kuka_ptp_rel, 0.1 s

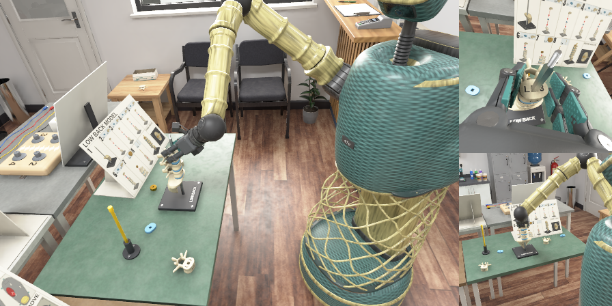R joints 135 22 36 112 75 77 130, 792 -227 230, 51 -59 -62, -75 -66 0, 45. Torso joints 524. Base. Camera 885 669 860, -26 -76 -60, -92 38 -8

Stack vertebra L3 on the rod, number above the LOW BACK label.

PTP_REL {A1 -0.05, A2 -0.01, A3 -0.02, A4 0.04, A5 -0.04, A6 -0.01, A7 0.08}
GRIP(33.5)
